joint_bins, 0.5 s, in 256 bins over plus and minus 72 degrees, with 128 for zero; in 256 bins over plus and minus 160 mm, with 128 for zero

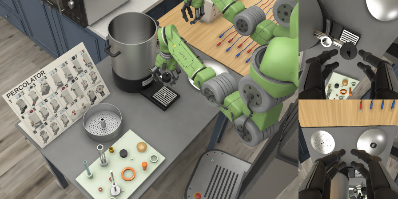R joints 23 -8 91 29 123 144 -65, 493 -370 270, 0 0 -100, -97 26 0, 12, tips 19 -14 146, 18 14 147, -18 14 147, -18 -14 146. L joints -30 -9 86 21 42 -121 81, 473 -33 184, 0 0 -100, -99 -15 0, 51, tips 19 33 147, 18 -34 147, -18 -33 146, -18 33 147. Torso joints 813. Base. Camera 137 813 1256, 26 -53 -81, -89 -45 1

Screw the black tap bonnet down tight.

128 128 128 128 128 128 128 24 128 128 128 128 128 128 128 128 128 128 128 128 128 128 128 128 127 129 129 94 128 126 128 128 130 128 128 130 129 128 125 128 127 128 128 128
